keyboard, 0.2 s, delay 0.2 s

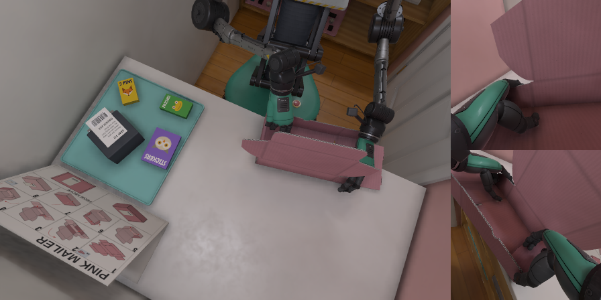R 161 831 336, -6 100 6, 12 7 -99, 60, tips 15 8 125, 24 83 125, 6 83 124, -10 41 63, -21 39 57. L 347 879 178, -51 77 -39, -8 41 91, 59, tips 26 -23 123, 25 -100 124, 6 -94 125, -10 -40 64, -22 -40 58. Base. Camera 1696, -1 96 29, 100 1 0

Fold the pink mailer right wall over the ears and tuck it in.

R> x1 little 0 0 1 L> z17
